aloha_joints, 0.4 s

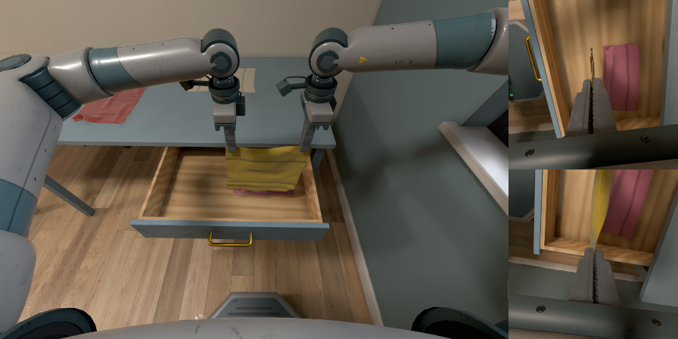R joints 105 35 -105 111 -81 79 -16, 555 -148 995, -1 0 -100, 100 0 -1, 3. L joints 89 25 -85 107 91 -95 -7, 554 66 995, 0 0 -100, 100 1 0, 2. Torso joints 715. Base. Head 0 52. Camera 131 -1 1432, 61 0 -79, 0 -100 0
[1.555, 0.442, -1.479, 1.875, 1.583, -1.657, -0.129, 0.02, 1.824, 0.605, -1.839, 1.945, -1.419, 1.387, -0.276, 0.02, 0.715, 0.000, 0.000, 0.000, -0.002, 0.908]

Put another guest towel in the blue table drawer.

[1.482, 0.445, -1.537, 1.879, 1.494, -1.585, -0.137, 0.01, 1.739, 0.606, -1.881, 1.957, -1.527, 1.322, -0.249, 0.02, 0.716, 0.000, 0.000, 0.000, -0.002, 0.908]
